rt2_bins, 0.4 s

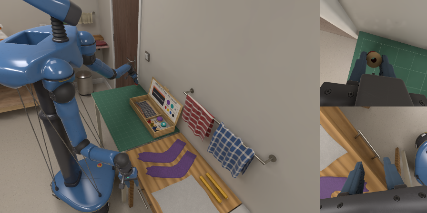R 439 -409 92, 26 0 -97, -97 1 -26, 40. L 388 798 64, 34 22 -91, 54 -84 0, 29. Base. Camera 468 -1004 1108, 9 79 -60, 99 -4 10

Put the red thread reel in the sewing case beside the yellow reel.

0 128 128 128 128 128 128 146 134 74 153 129 128 116 192 128 128 128
